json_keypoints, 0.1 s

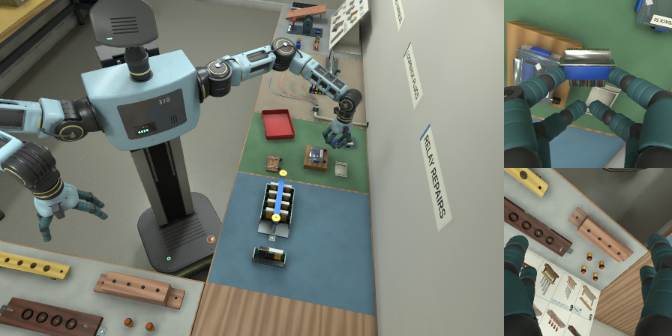R 369 -291 330, 0 0 -100, 0 100 0, 112, tips 19 -66 131, 19 66 131, -19 66 131, -19 -66 131. L 298 656 89, 3 -3 -100, 36 93 -2, 37, tips 19 26 131, 19 -28 131, -19 -9 126, -19 9 126. Base. Camera 911 -114 1051, -53 32 -78, 47 88 4
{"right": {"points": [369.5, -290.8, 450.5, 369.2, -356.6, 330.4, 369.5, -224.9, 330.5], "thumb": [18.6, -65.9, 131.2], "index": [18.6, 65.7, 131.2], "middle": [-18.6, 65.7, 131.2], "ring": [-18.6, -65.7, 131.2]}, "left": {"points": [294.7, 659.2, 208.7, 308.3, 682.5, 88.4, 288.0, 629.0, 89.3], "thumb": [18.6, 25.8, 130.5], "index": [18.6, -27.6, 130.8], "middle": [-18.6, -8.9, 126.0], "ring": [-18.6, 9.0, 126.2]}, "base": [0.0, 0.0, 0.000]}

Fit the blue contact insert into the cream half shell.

{"right": {"points": [369.4, -291.0, 450.5, 369.1, -356.7, 330.4, 369.3, -225.0, 330.5]}, "left": {"points": [332.2, 657.9, 213.8, 332.5, 677.9, 93.5, 339.0, 635.9, 94.1], "thumb": [18.6, 13.2, 127.8], "index": [18.6, -7.1, 125.0], "middle": [-18.6, -8.0, 125.5], "ring": [-18.6, 8.1, 125.7]}, "base": [-0.1, 0.1, 0.000]}
